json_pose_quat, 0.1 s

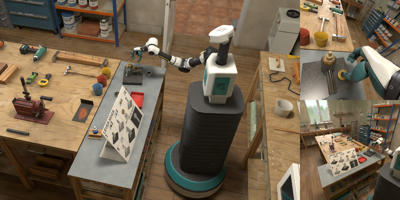R 566 -433 146, 23 17 -96, 78 -62 8, 39, tips 15 20 124, 23 74 126, 6 74 125, -10 40 66, -21 39 60. Base. Camera 431 1444 1607, 0 -70 -72, -100 -3 2
{"arm": {"position": [0.566, -0.433, 0.146], "rotation": [0.025, -0.889, -0.434, -0.141], "gripper": 0.039, "thumb": [0.015, 0.020, 0.124], "index": [0.023, 0.074, 0.126], "middle": [0.006, 0.074, 0.125], "ring": [-0.010, 0.040, 0.066], "little": [-0.021, 0.039, 0.060]}, "base": [0.000, 0.000, 0.000]}

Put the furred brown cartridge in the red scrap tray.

{"arm": {"position": [0.572, -0.418, 0.170], "rotation": [0.037, -0.922, -0.332, -0.197]}}
